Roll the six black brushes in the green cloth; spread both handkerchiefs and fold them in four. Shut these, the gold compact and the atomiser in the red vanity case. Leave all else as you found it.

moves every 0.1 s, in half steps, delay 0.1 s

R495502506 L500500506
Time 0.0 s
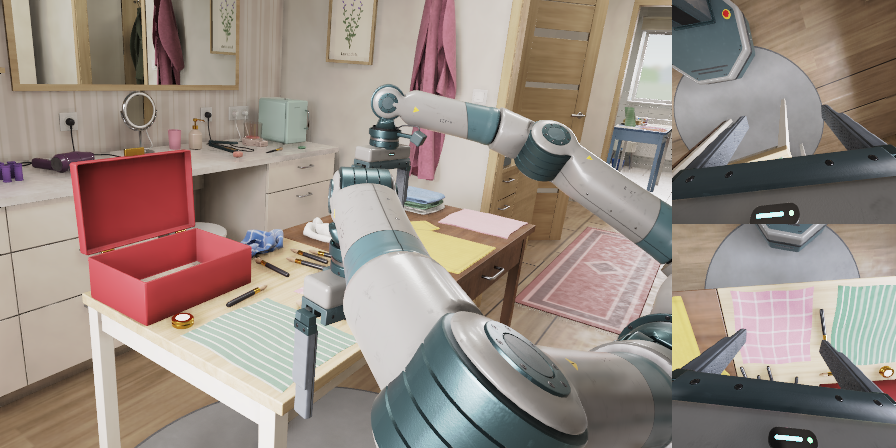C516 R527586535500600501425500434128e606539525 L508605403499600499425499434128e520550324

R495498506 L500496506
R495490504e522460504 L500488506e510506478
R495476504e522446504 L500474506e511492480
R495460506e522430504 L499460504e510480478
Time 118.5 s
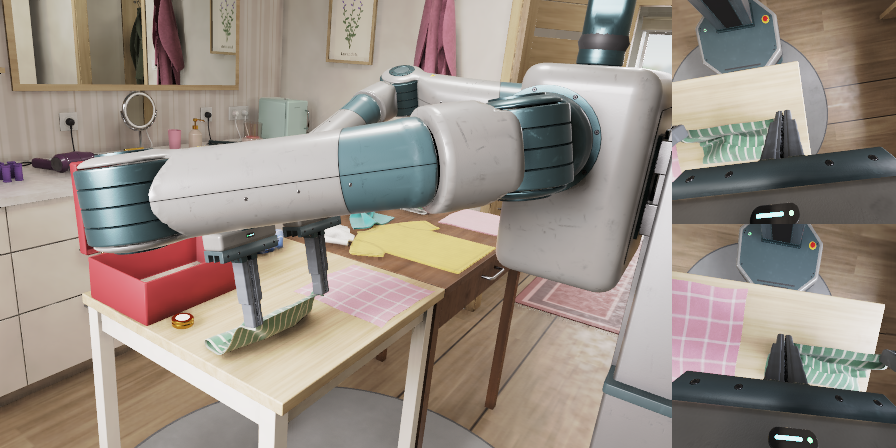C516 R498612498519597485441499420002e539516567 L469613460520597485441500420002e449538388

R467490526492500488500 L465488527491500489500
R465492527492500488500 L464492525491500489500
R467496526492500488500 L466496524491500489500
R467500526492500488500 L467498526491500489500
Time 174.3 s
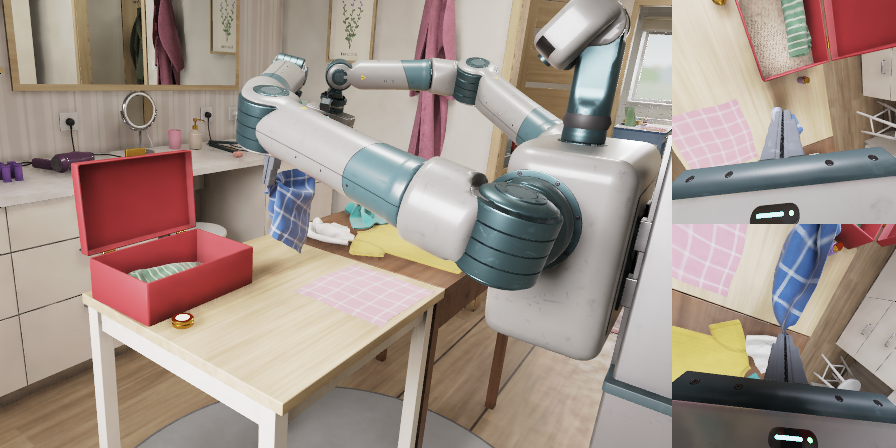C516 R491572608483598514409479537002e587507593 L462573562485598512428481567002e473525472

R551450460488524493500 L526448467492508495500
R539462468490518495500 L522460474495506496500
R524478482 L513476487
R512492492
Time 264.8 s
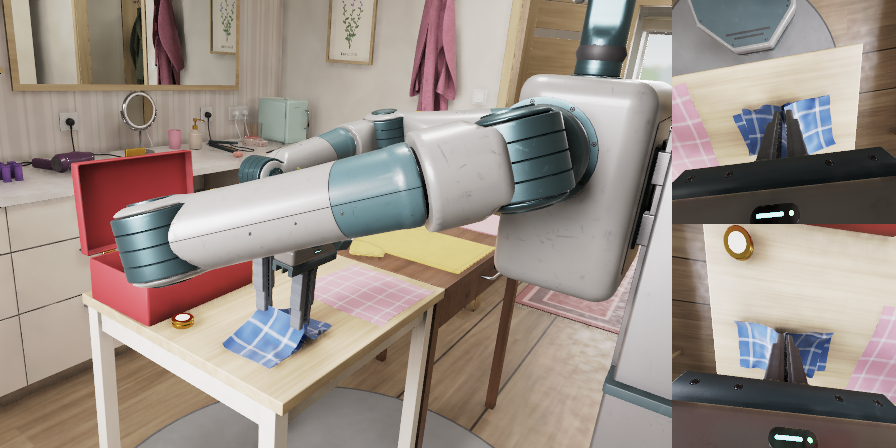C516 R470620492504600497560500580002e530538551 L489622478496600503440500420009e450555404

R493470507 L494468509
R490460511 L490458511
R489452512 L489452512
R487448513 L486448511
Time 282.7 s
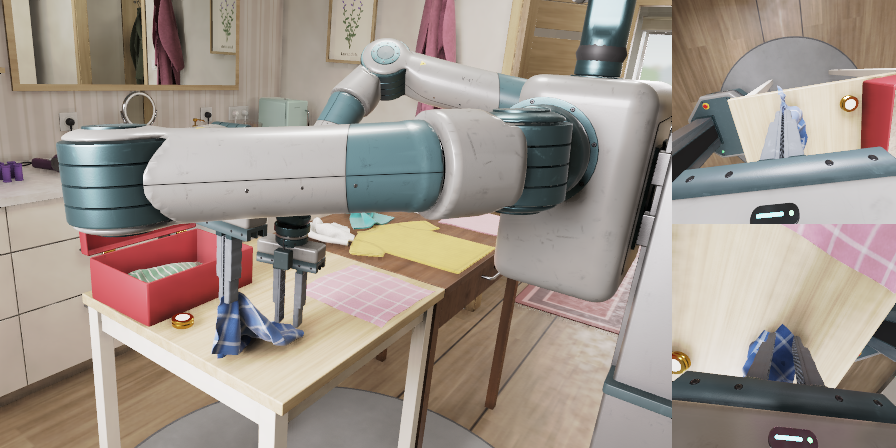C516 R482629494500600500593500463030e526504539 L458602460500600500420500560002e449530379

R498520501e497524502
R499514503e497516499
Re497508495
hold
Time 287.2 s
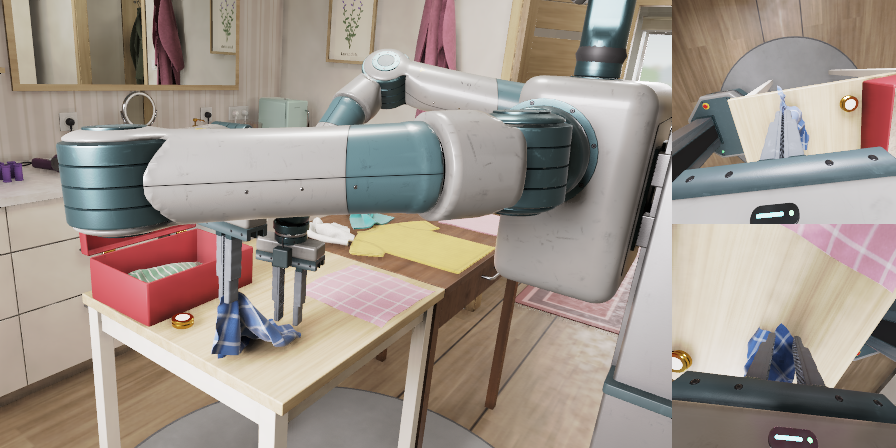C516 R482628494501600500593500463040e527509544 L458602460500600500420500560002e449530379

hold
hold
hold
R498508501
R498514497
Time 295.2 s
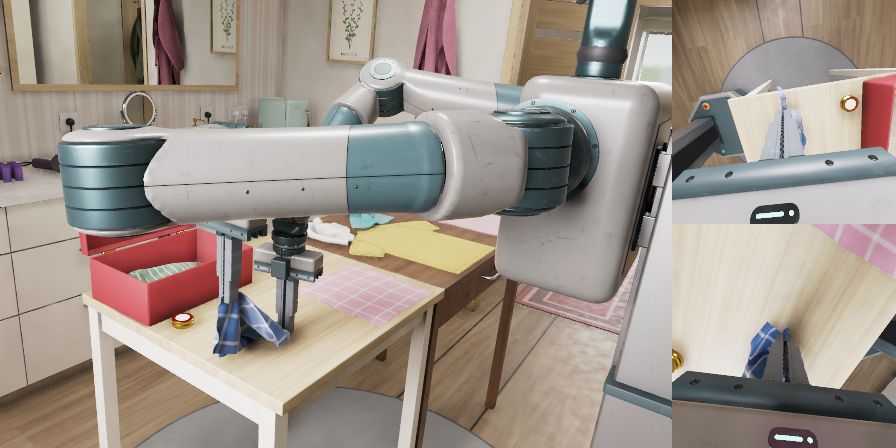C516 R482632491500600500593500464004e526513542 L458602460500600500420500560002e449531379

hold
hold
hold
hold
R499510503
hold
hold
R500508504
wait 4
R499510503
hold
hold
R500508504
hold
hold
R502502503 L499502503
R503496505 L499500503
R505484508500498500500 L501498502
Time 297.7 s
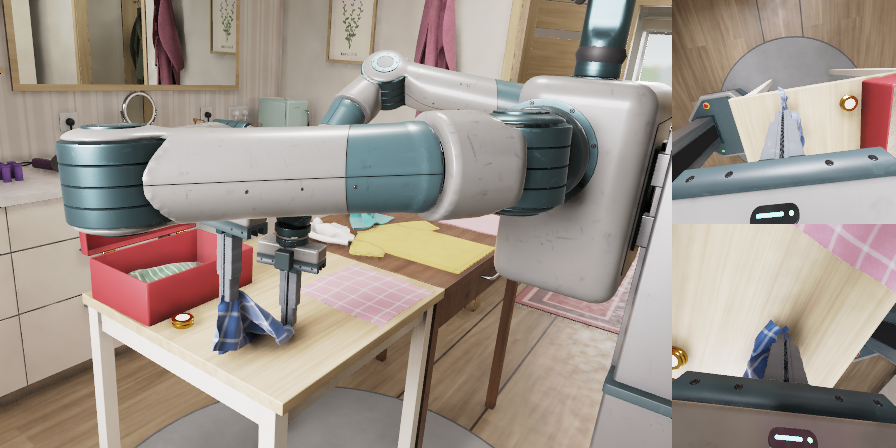C516 R483628493500600500594500466003e527509544 L458601460500600500420500560002e449530379

R515460509499490498500 L509488496
R520456509498488497500 L511484495498500497500
R524452508497486495500 L513482494495500496500
R526448507497484495500 L515478493495500496500
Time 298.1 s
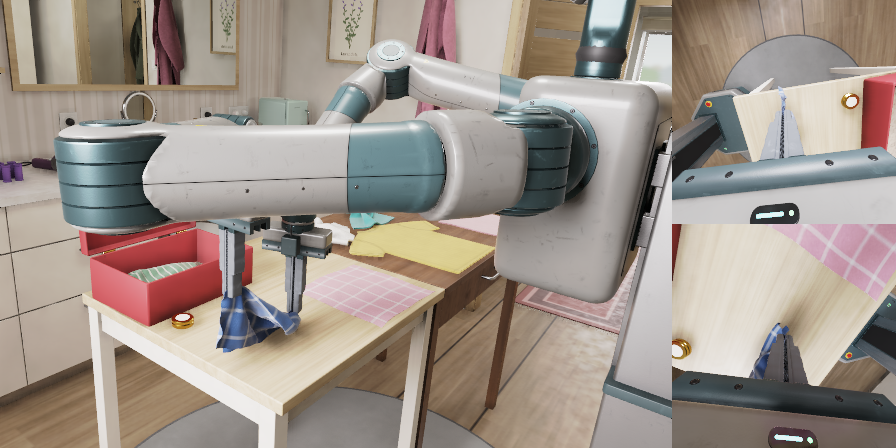C516 R486620494501600499596499471003e529504547 L460598459501600500420501560002e449529378

R529448508497484495500 L516478492495500496500
R530446507497484495500 L519476493497500495500
R529450508495484496500 L519478493497500495500
R520466506 L513484494
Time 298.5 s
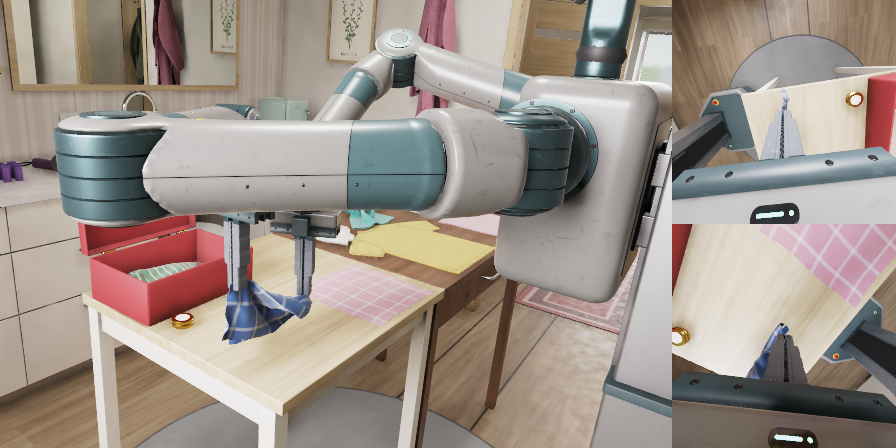C516 R490611494503600498598497480003e533498551 L463594457504600498420504560002e449527378

R510482505
hold
L499502503499500498500
hold
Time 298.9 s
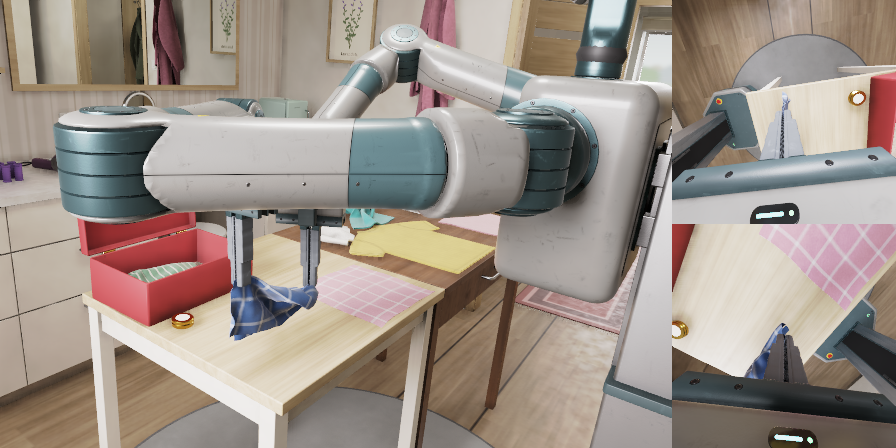C516 R492607495504600497599495484003e535495554 L464592457505600497420506560002e449526377

hold
hold
hold
hold
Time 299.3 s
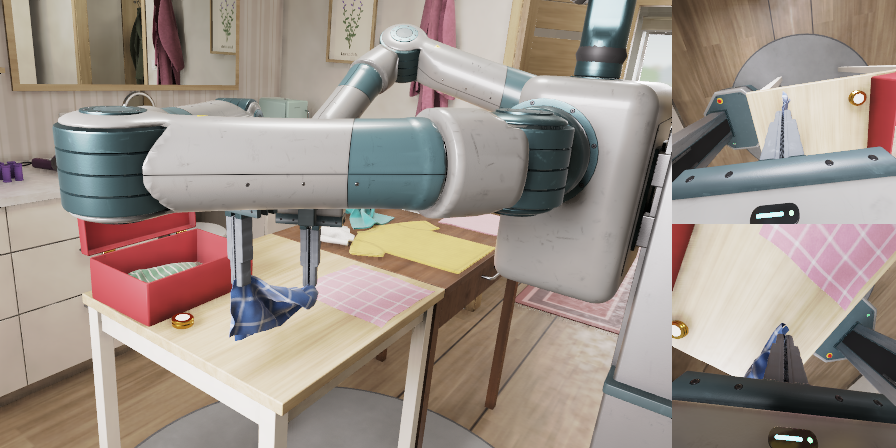C516 R492607495504600497599495484003e535495554 L464592457505600497420506559002e449526377

hold
hold
R499504503500498500527
hold
hold
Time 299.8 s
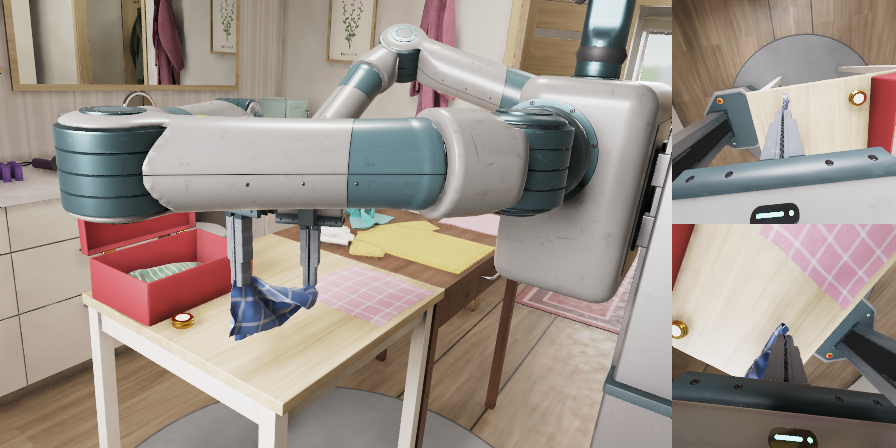C516 R492607495504600497599495484014e535495554 L464592457505600497420506559002e449526377

hold
hold
hold
hold
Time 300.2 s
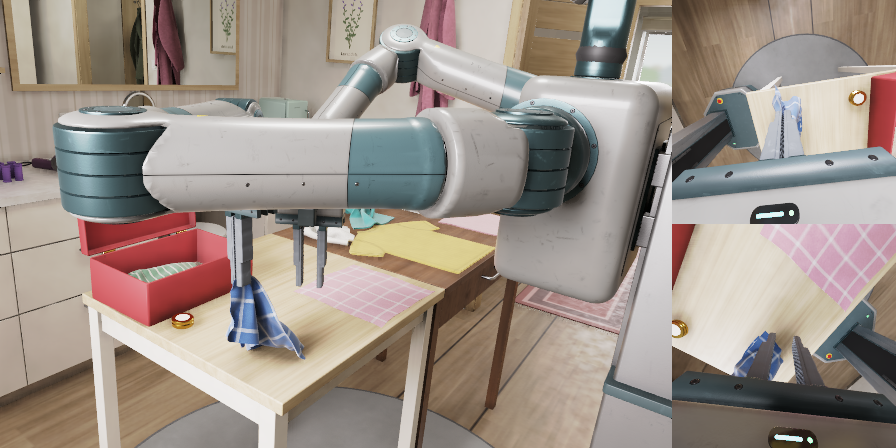C516 R492607495504600497599496485030e535495554 L464592457505600497420506560002e449526377

R503498508498496501500 L500500504
R508492516498488504504 L501496509
R514480529497478507500 L503488515501500502500
R522472541496466512500 L504480521
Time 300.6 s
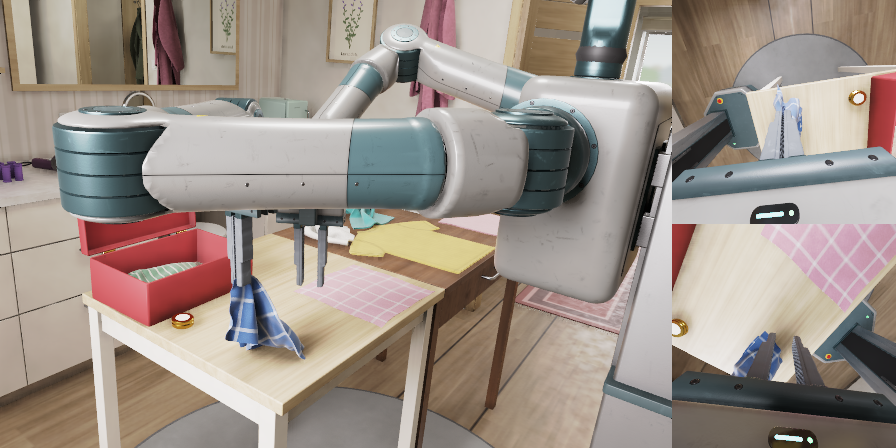C516 R493607495504600496599496487034e536495555 L464592457505600497420506560002e449526378

R524468549495460515500 L507474526500500504500
R526472552495456515503 L508472528
R522480545495456515500 L508472528
R514490534495456515500 L506476525501500502500
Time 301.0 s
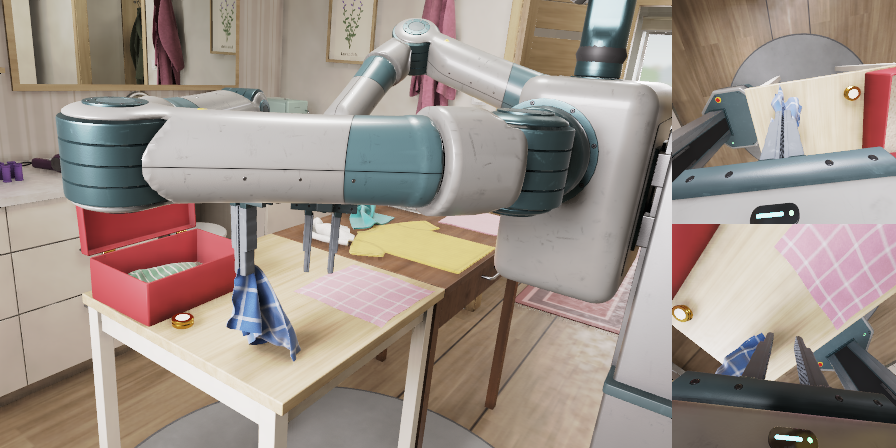C516 R497602502497600494600504508036e544491564 L465588460503600497420504560002e448524381

R509496525496456517500 L506478525
R507500519496456517500e526498529 L508480523
R507500519496456517500e527498528 L508480523501500502500
R507502519496456517503 L508478523
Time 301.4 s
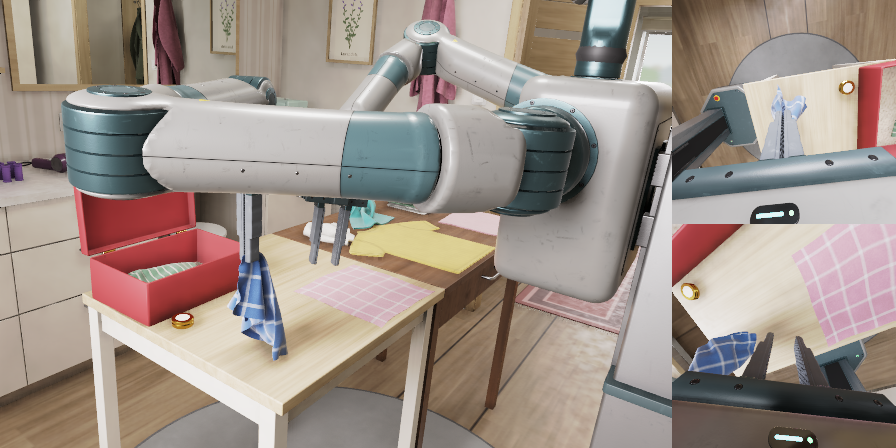C516 R499600507490599490594513533037e551491572 L467584464503600498420503560002e448522385

R506504520496456517500 L509478525
R506504520496456517500 L509478525
R506504520496456517500 L509478525
R506504520496456517500 L509478525501500502500
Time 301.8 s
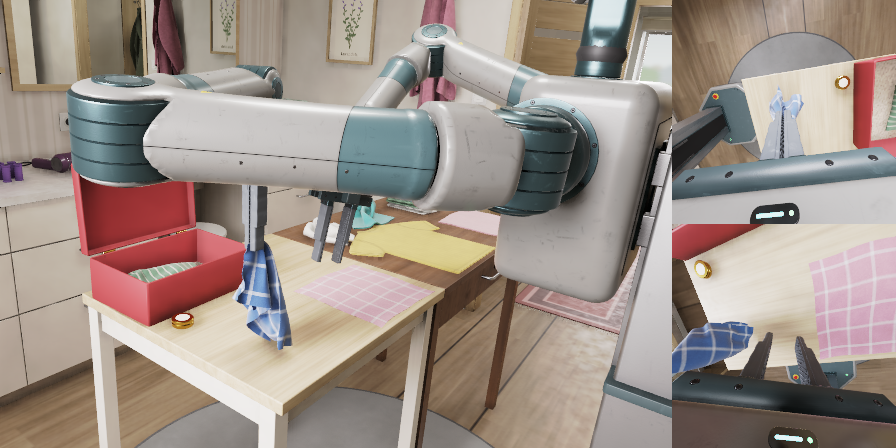C516 R500600509483597485581522555040e557492578 L468580467502600498420502560002e447520389

R505504518496456517500 L508478528e499474510
R505506518496456517503 L507478526e499478510
R505506518496456517500 L509478525e500480514
R505508518496456517504 L509478525e500484514
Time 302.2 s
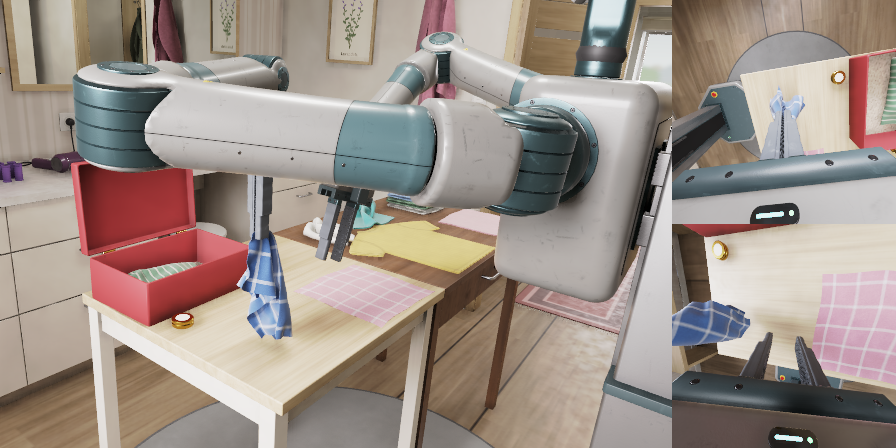C516 R501600512479595479562530573040e563496585 L469576471501600499420501560002e447517393

R504508517495456518500 L509478525501500502500
R504508517495456518500 L509478525
R503508515496458519500e528520522 L509480525
R501510513498460523500 L510482522
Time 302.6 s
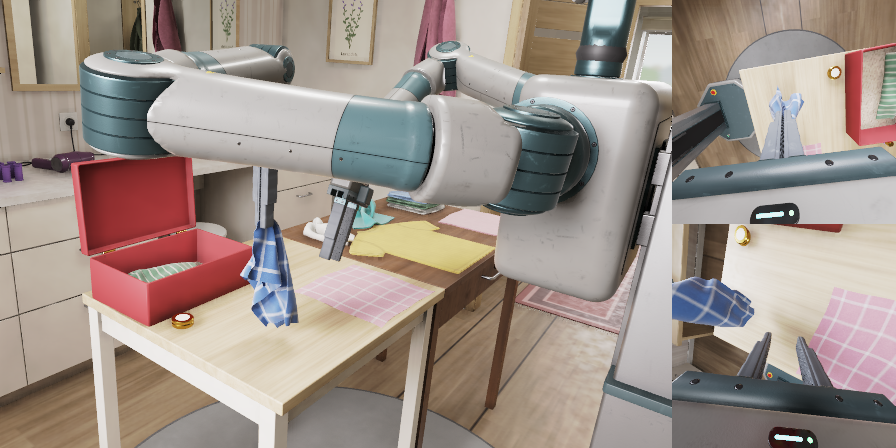C516 R502601515476592471538537585044e570501591 L471571475500600500420501560002e447514397

R501510513498462527500 L507486519
R502510511500466533500 L505488516
R502510511501468535500 L504488514
R502510511499470536503 L504490514
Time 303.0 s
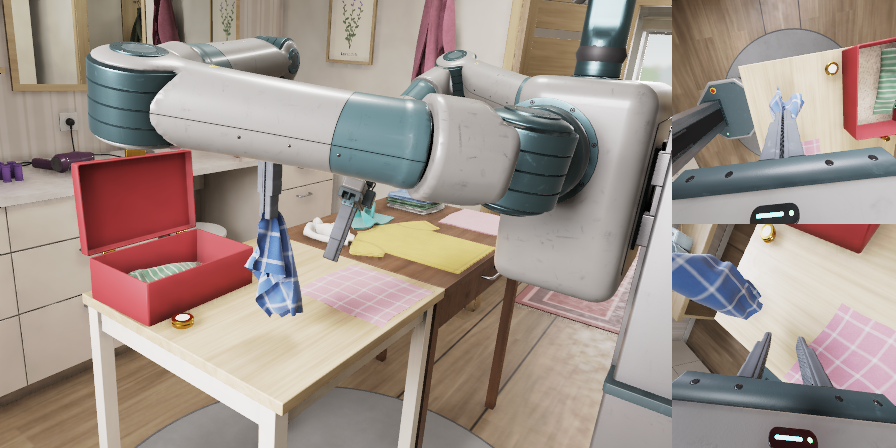C516 R502602516470588464512541590044e576505595 L472568478500600500420500560002e447513401

R501510509499470536500 L506490513
R501512509499470536500e541532523 L507490515
R501512509500470538500e535526518 L507490515
R500512507500470538500e535526518 L505490516
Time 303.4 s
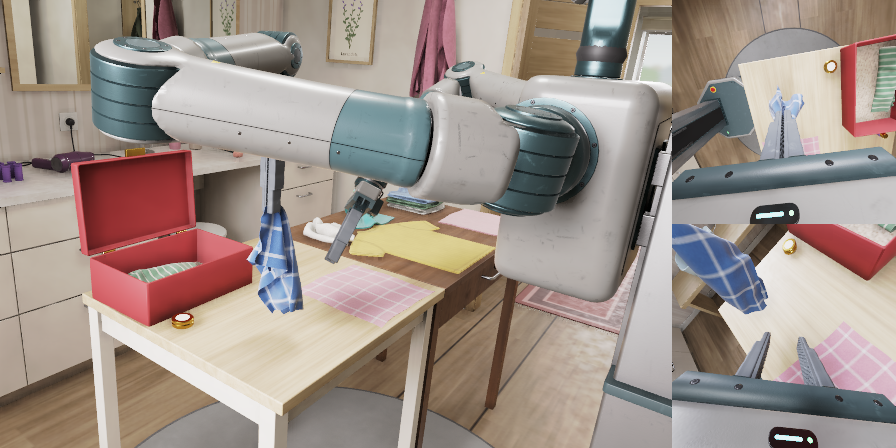C516 R502603517459581458488540591047e584511600 L473566480500600500420500560002e447511403

R498512508500470538500 L504490514
R498512508499470536500 L504490514
R498514508499470536500 L504490514
R498514508499470536500 L506490513
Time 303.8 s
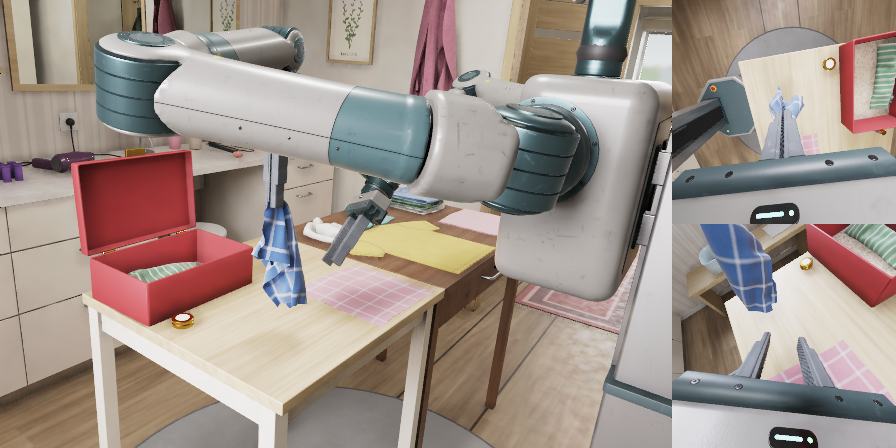C516 R502605518451572451464535587047e590516603 L474564482500600500420501560002e447510405

R500514507499470536500 L506490513
R498514508500470538500 L506490513
R497512507500470538500 L506490513
R498514508500470538500 L506490513
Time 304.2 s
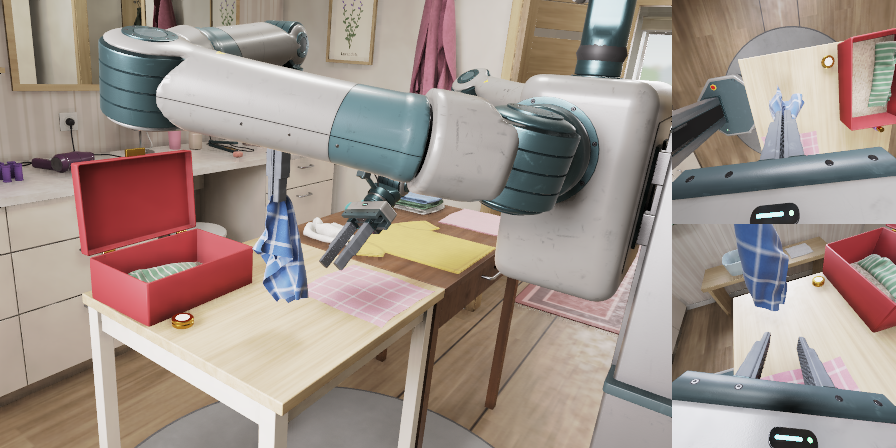C516 R502606519446561442443525579047e590515602 L475562483500600500420500560002e447508407

R498512508499470536500e478502492 L504490514
R500514507499470536500e489522498 L504490514
R502514506499472532500e493524500 L504490514
R502512506500478526500e492520498 L505494511
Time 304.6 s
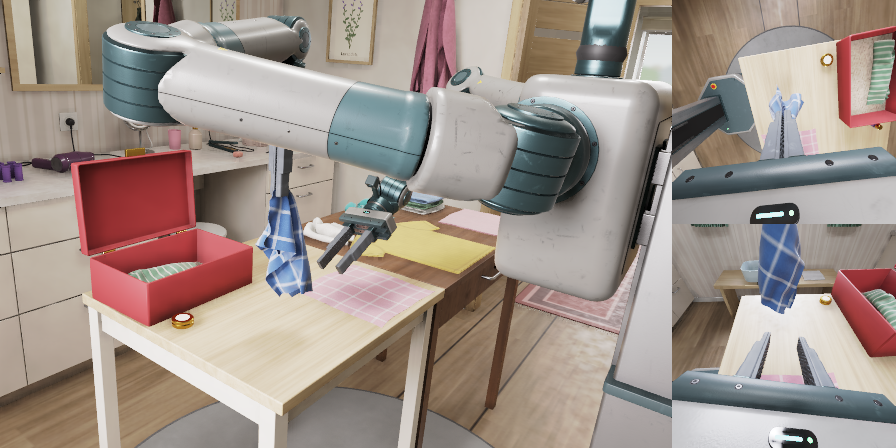C516 R502608520445549433427510567047e586515601 L476560485500600500420501560002e447507409

R500508504499486517500e494512499 L503496508
hold
hold
hold
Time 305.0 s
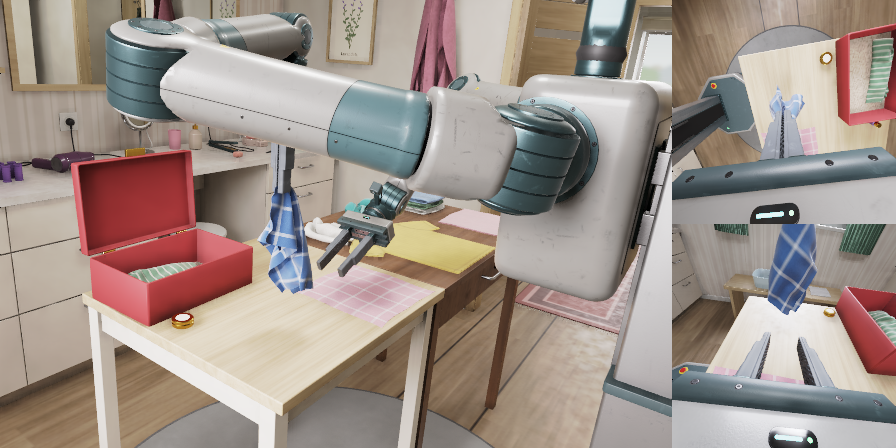C516 R502609520447543427420501559047e586519601 L477559486500600500420501560002e447506410

hold
hold
hold
hold
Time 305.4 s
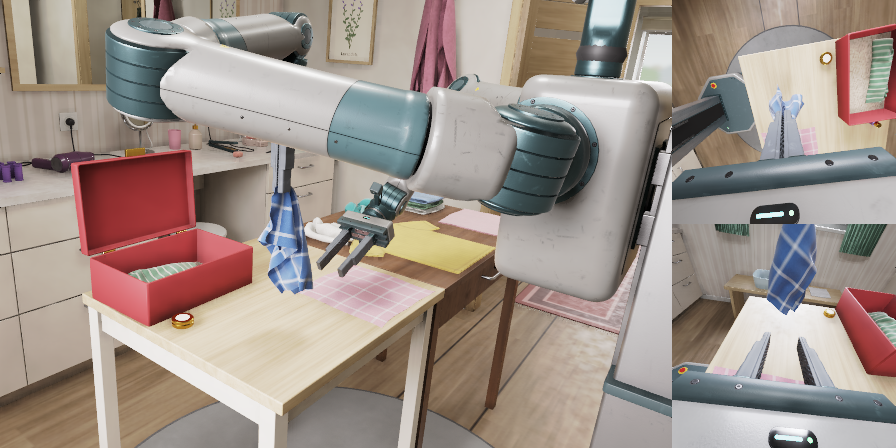C516 R502609520447542427419500559047e586519601 L477558486500600500420500560002e447506410

hold
L500502504500492500500
L500502504500484500500
L500502504500474500500
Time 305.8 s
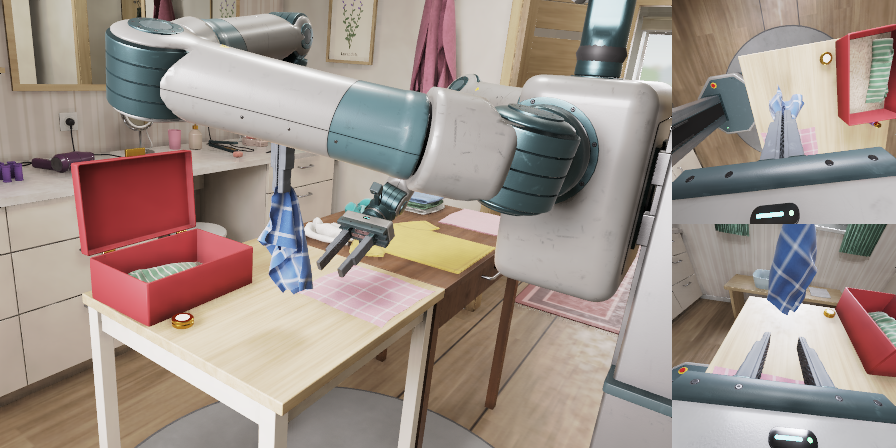C516 R502609520447543427419501559047e586519601 L477558486500600500419500559002e447506410

L500502504500468500500
L500504504500462500500
L500504504500460500500
L502504503500460500500
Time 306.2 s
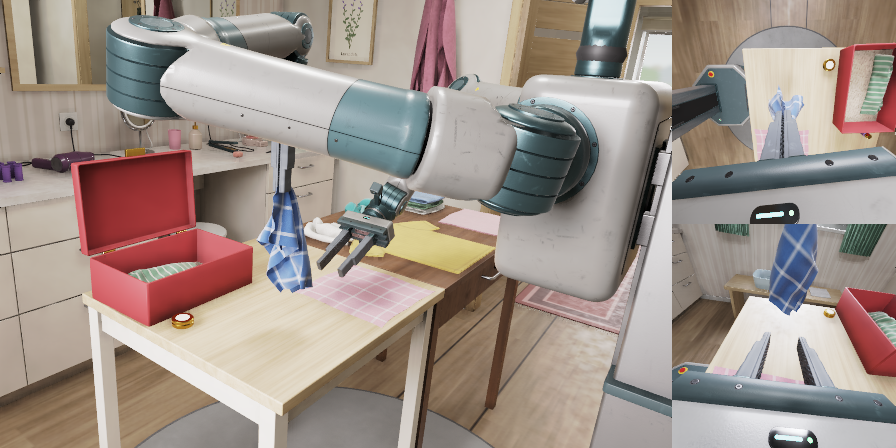C516 R502609520447543427419501559047e586519601 L477558486500600500410500545002e448506411

L502502503500460500500e502484489
L500502504500458500500
L500502504500458500500
L500502504500458500500
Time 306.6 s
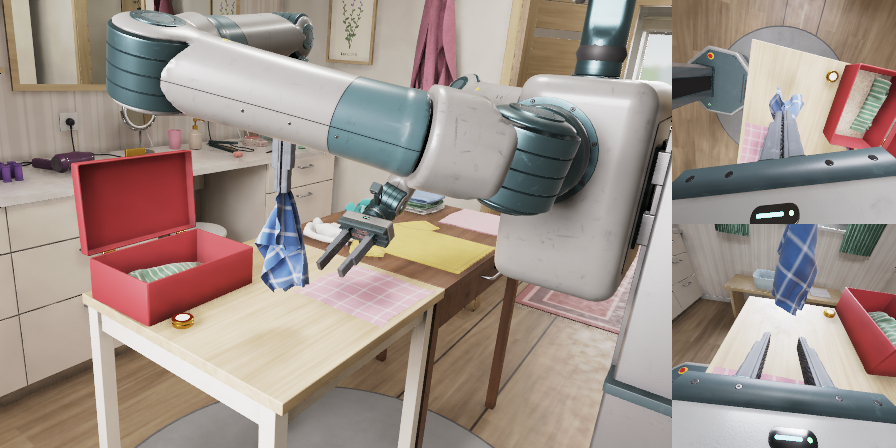C516 R502609520447543427419501559047e586519601 L477558487500600500403500522002e448504410

R499504503 L502502506500460500500
L502502506500460500500
L502502506500460500500
L502502503500460500500
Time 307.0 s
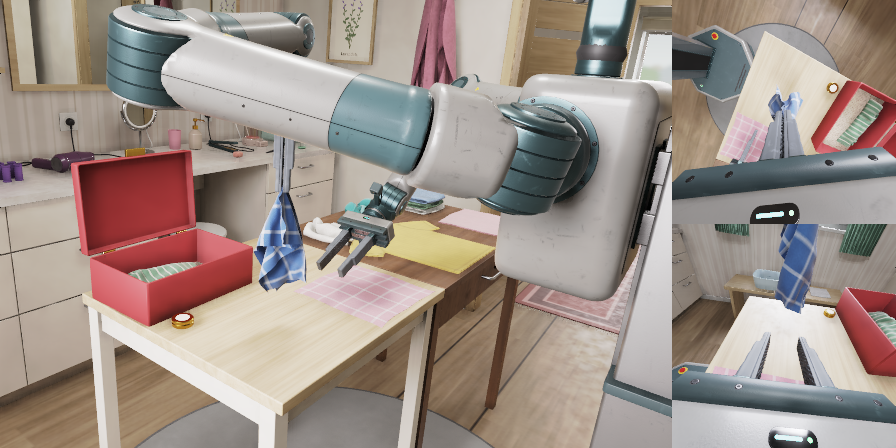C516 R502609520447543427419501559047e586519601 L477558487500600500400500499002e448503411

L502502503500458500500
L502504503500458500500
L500504504500458500500
L500504504500460500500
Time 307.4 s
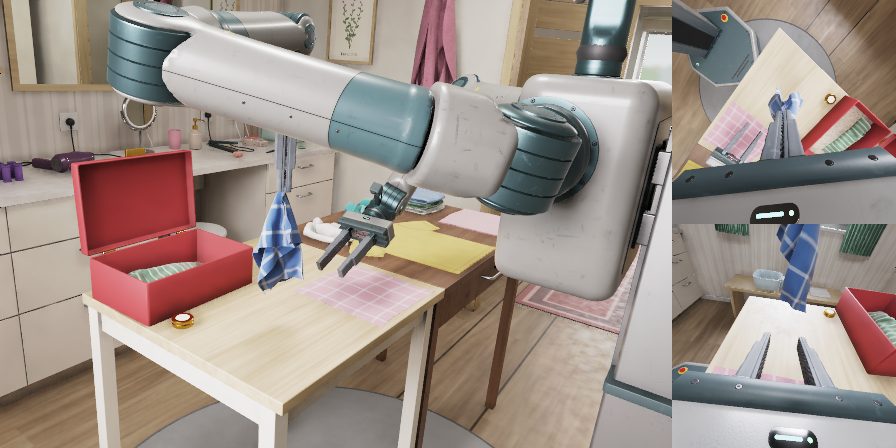C516 R502609520447543427419501559047e586519601 L478558487500600500403500475002e448502411

L500502504500460500500e503486491
L502502506500460500500
L502502506500460500500
L500502504500458500500
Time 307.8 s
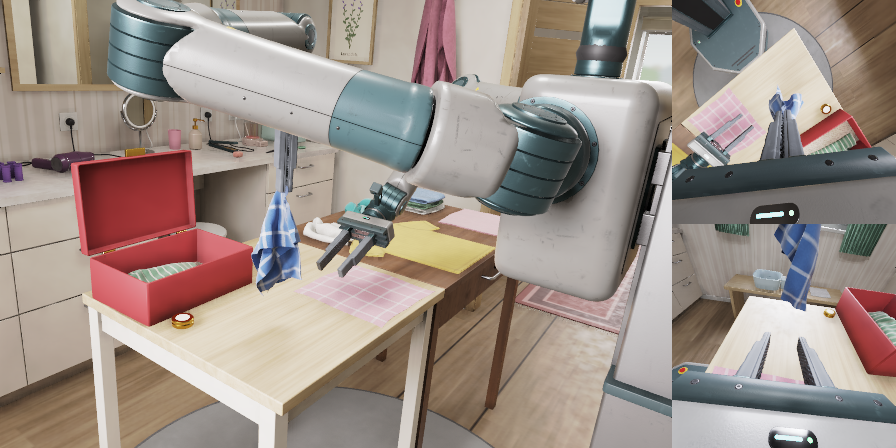C516 R502609520447543427419501559047e586519601 L478558487500600500412500453002e449500411

L500502504500458500500
L500502504502458499500
L500502504502460499500
L500502504500460500500
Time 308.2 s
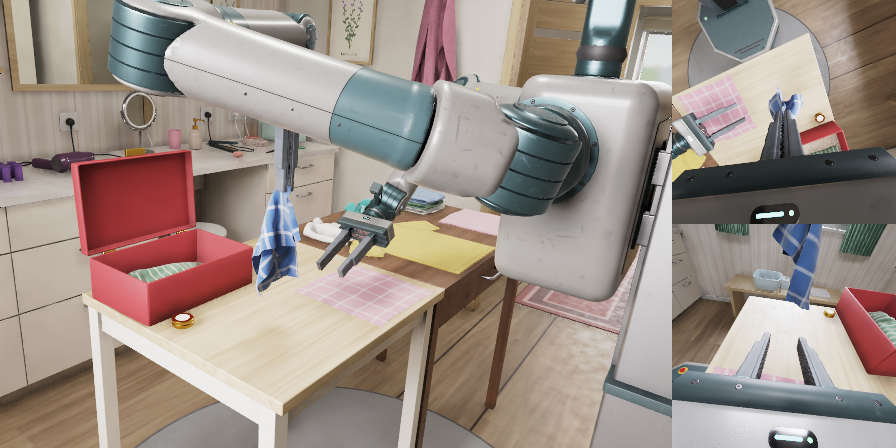C516 R502609520447543427419501559047e586519601 L478558488500600500425500433002e449499411

L500502504500460500500
L502504506500466500500
L500504504500474500500
L500504504500484500500
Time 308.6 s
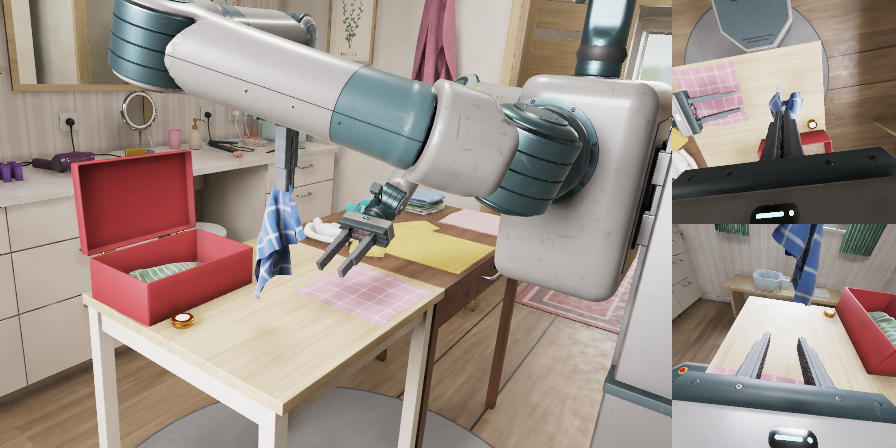C516 R502609520447543427419501559047e586519601 L478558488500600500442500418002e449498411

hold
hold
hold
hold
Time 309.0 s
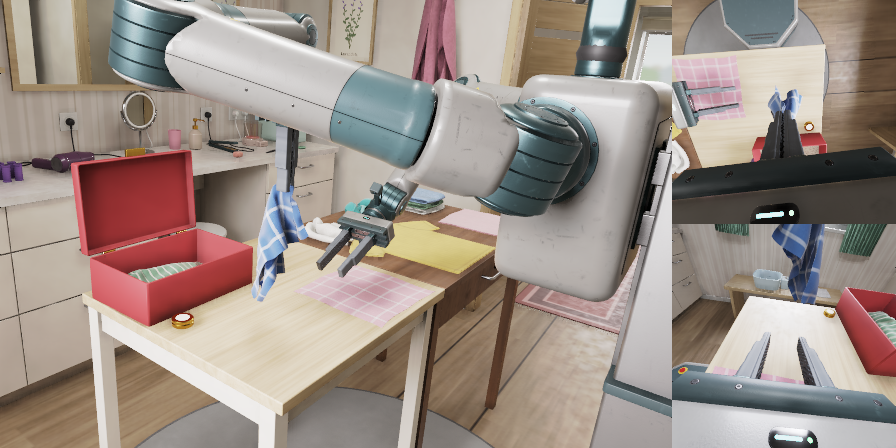C516 R502609520447543427419501559047e586519601 L478559488500600500448500415002e449498411

hold
R491498494498506504500
R482494488496514505497
R476490482494520509500
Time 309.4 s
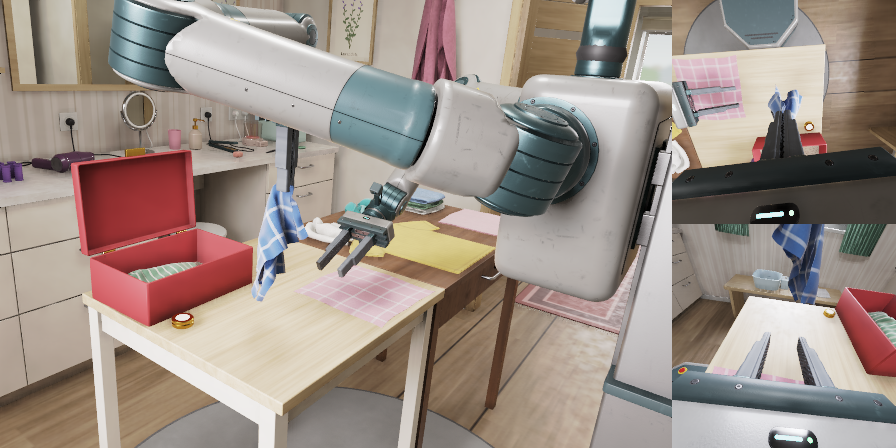C516 R502609520446542427420500560047e586520601 L478558488500600501448500415002e449498411

R473486480492524510500e566600517
R473486477492524510500e579630511
R477486475491522508500e584650501 Le502490489
R479488475493518507500e584664486
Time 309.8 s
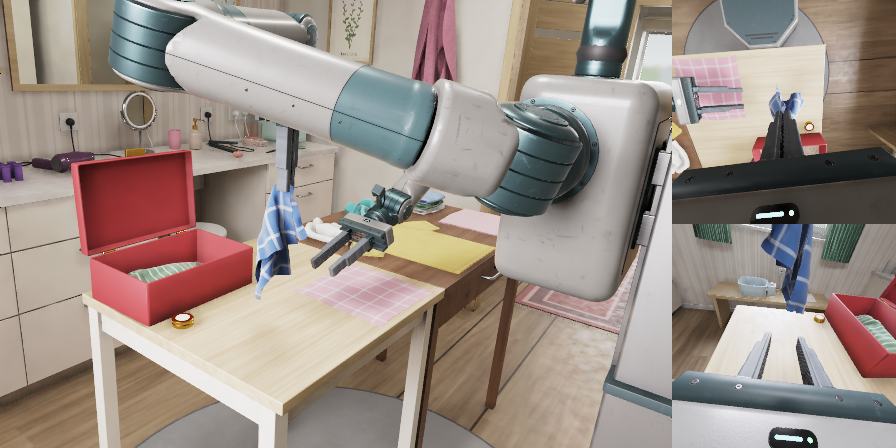C516 R497607516435537433428499569044e596535604 L478558488500600501448500415002e449498411

R484490486494516506497e585664474
R484494498497516507497e578656462
R487494499494516506500e563640454
R486496500494516506500e550624451
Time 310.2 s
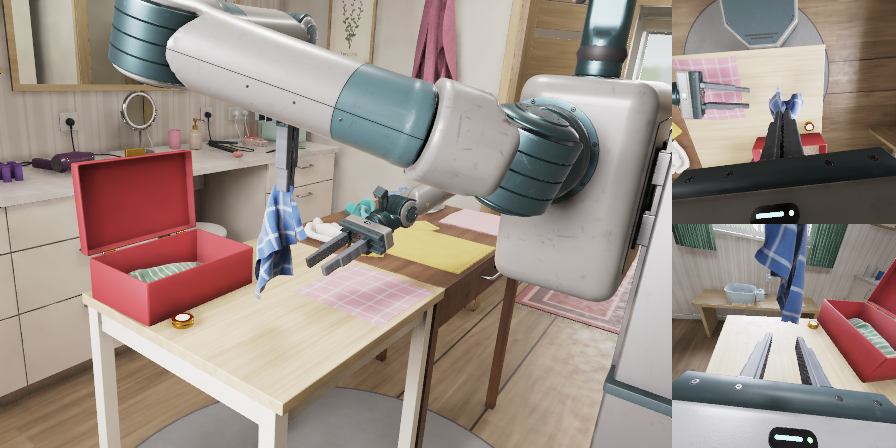C516 R494604511428533438434499575041e609560601 L478558488500600501448500415002e450497411

R480494494493518507500e539628439
R471490485492524510500e533648415
R465488479491532513497e527662390 L499502503
R460488478490532511500e514650384
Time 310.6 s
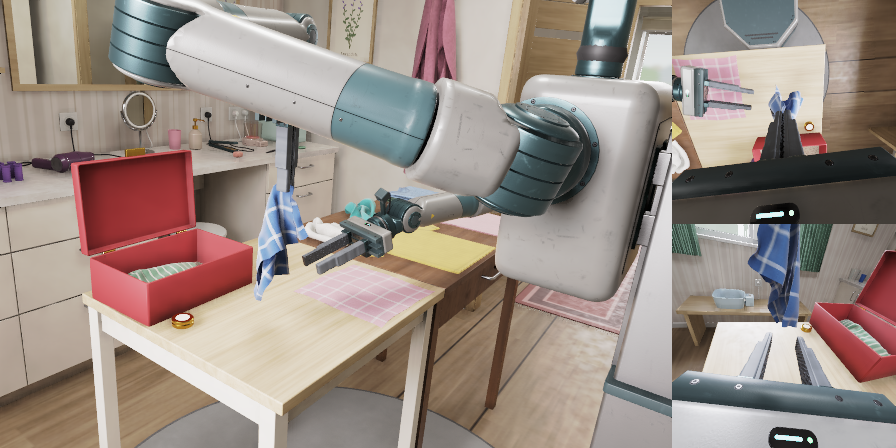C516 R491603510422528444442499581041e616580592 L478559488500600501448500415002e450497411

R459490481492528510500e500630386
R460496483494518506500e485594407
R463502483e475564431
R466506484e467540452
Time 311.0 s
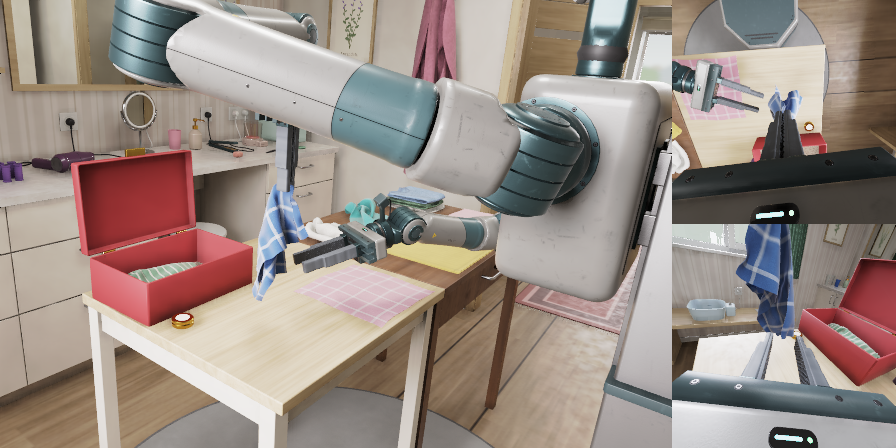C516 R485601506413522456455500589038e618601575 L479558488500600501448500415002e450497411

R467508486e464526466
R468508487e461518473
R468508487e462512477
R472510490e466510481
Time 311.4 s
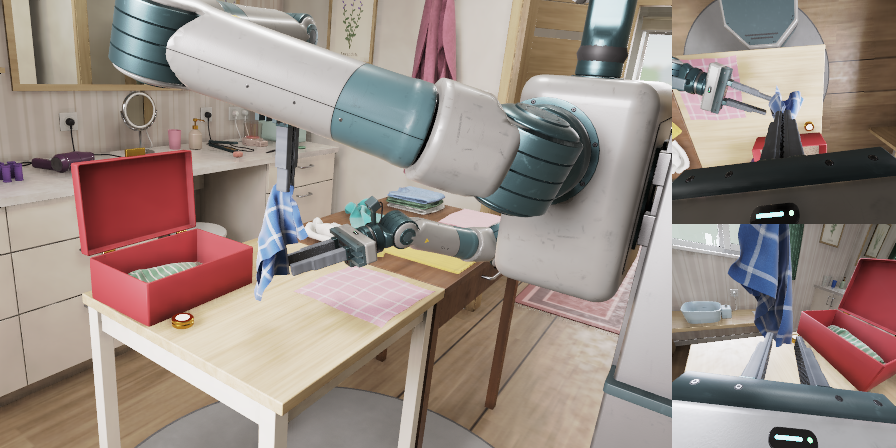C516 R479601503412521457456500590038e613606570 L478558488500600501448500415002e450497411

R477508491e470508483
Re480506487
hold
R498504501
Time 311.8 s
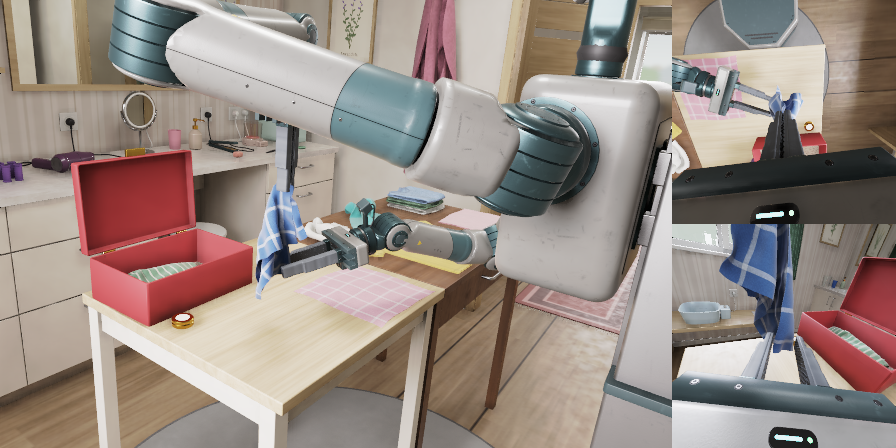C516 R475602501412521457456500590038e610607567 L478558488500600501448500415002e450497411

hold
hold
hold
hold
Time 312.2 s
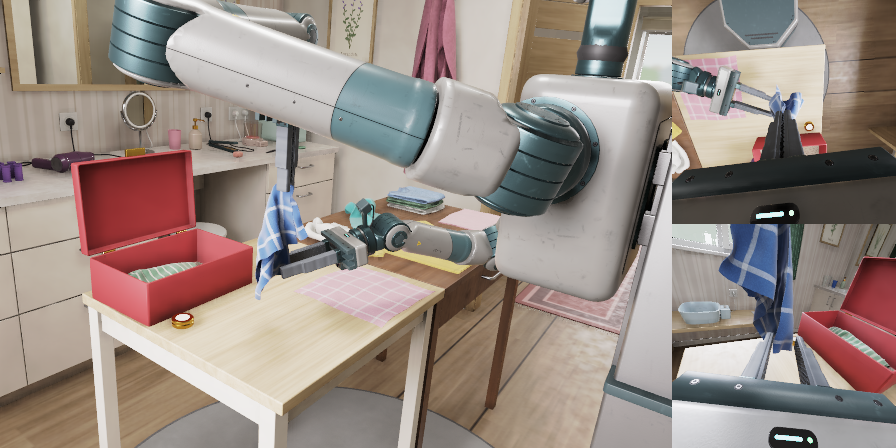C516 R475602501412521457456500590038e609607567 L478558488500600501448500415002e450497411

hold
hold
hold
hold
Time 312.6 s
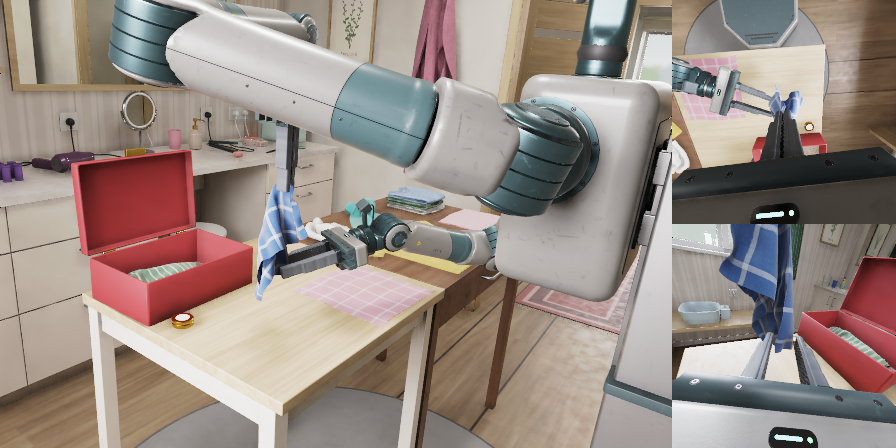C516 R475602501412521457456500590038e609607567 L478558488500600501448500415002e450497411

hold
hold
hold
hold
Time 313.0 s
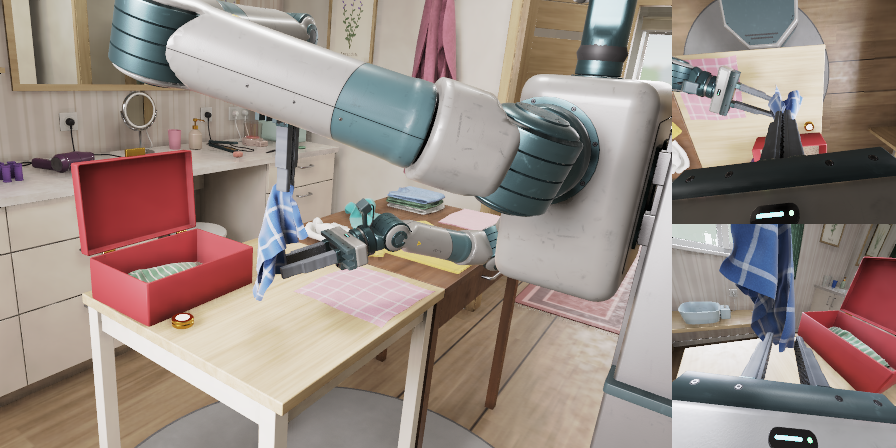C516 R475602501412521457456500590038e609607567 L478558488500600501448500415002e450497411

hold
R499504503500500500488
hold
hold
hold
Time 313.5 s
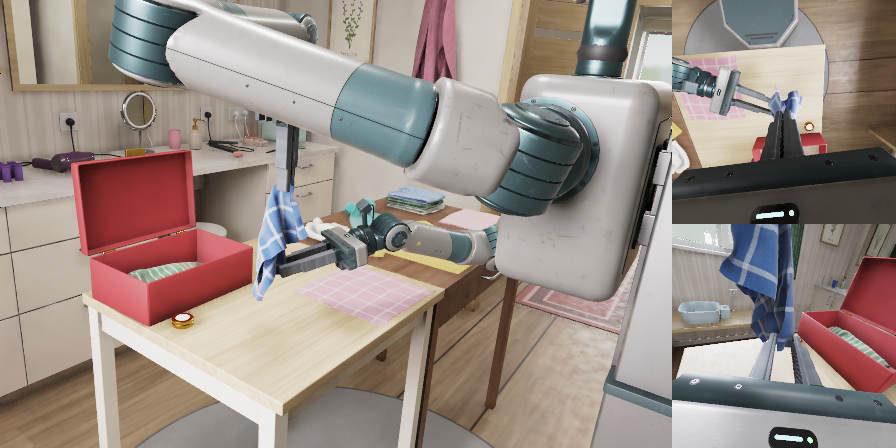C516 R475602501412521457456500590026e609607567 L478558488500600501448500415002e450497411

R499504503498500501488
hold
hold
R499502503
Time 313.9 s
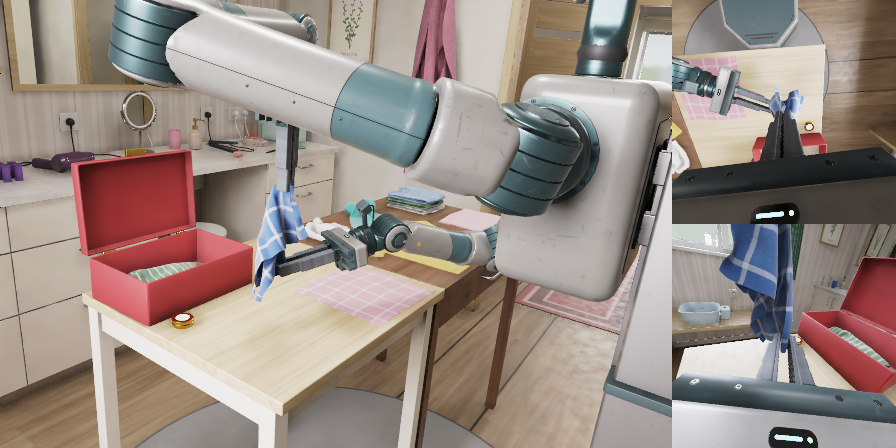C516 R475603501412521457456500590014e610608567 L478558488500600501448500415002e450497411

R499502503500500500486
hold
hold
hold
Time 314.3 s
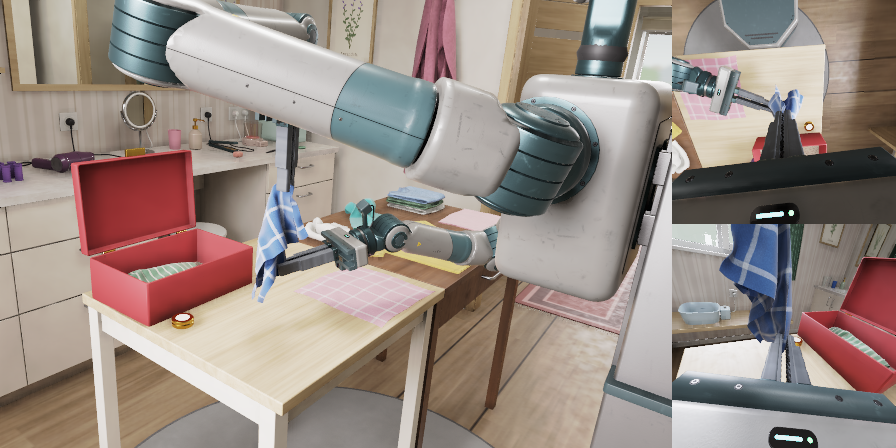C516 R475602501412521457456500590007e610608567 L478558488500600501448500415002e450497411

hold
hold
R502500503502498496500 L499506498500506500500
R508498505505496490500 L496510493500516500500
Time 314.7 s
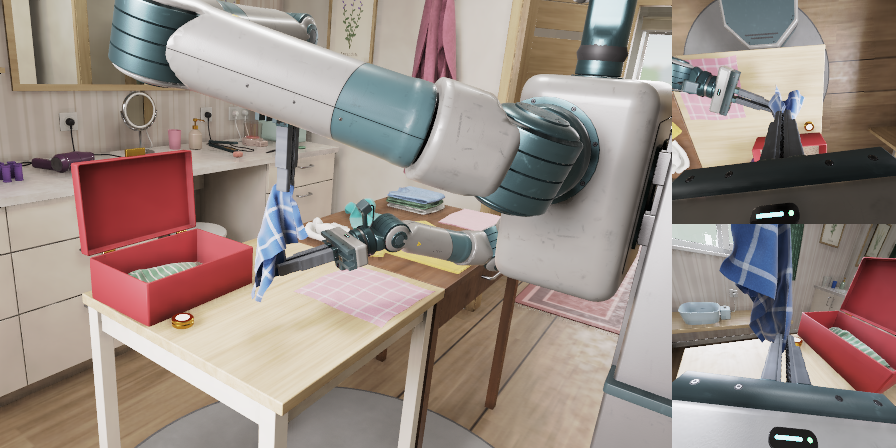C516 R475602501412521457456500590007e610608567 L478558488500600501448500415002e450497411

R513496506508494483500e468464535 L492514484498528501500
R518494505512492478500 L489516479497536499500
R520490506514490474500 L488518474497542499500
R522490508516488473500 L488520474499544498500
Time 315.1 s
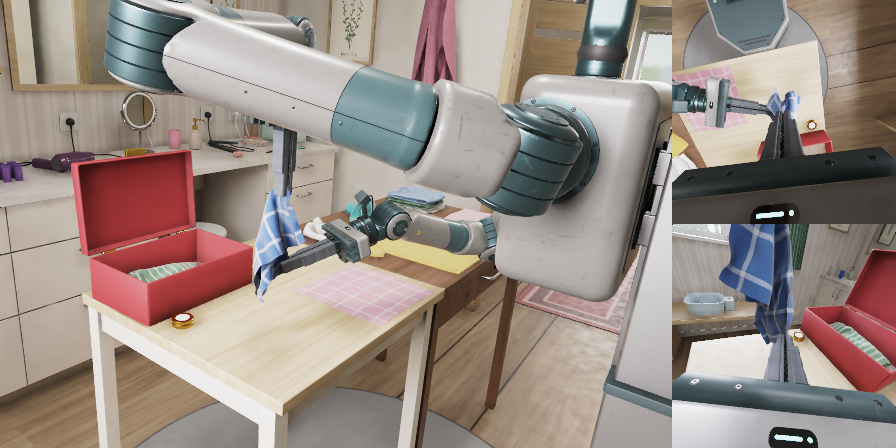C516 R477601501416531456453500588002e607603572 L477560485500600500435500424002e449498409

R523490506516488473500 L488522474500546500500
R525490505516488473500 L488522474500546500500
R525490505518486472500 L490524473497546499500
R526492507518486472500 L490528473497546499500
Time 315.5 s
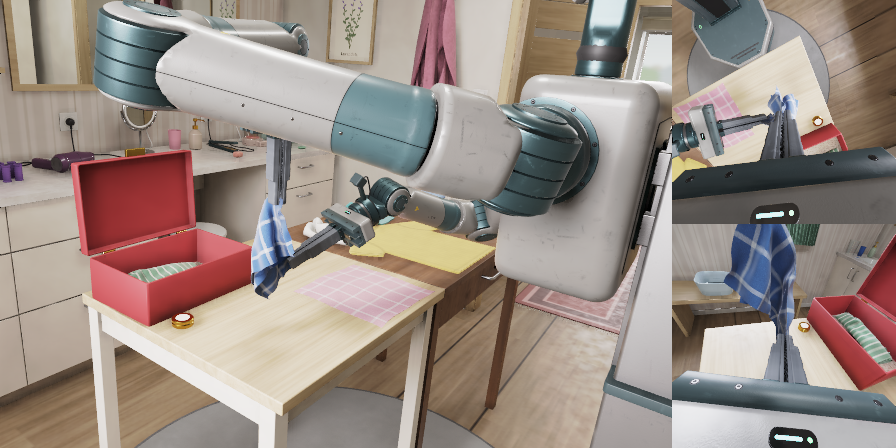C516 R481599502425547454448499585002e600593580 L475563480500600500417500444002e448502403

R526494507519486471500 L490530473498546497500
R528496506521484470500 L492534472498544497500
R527496504524484470500 L493536471497544495500
R528496506524484470500e425420517 L493536471497546495500
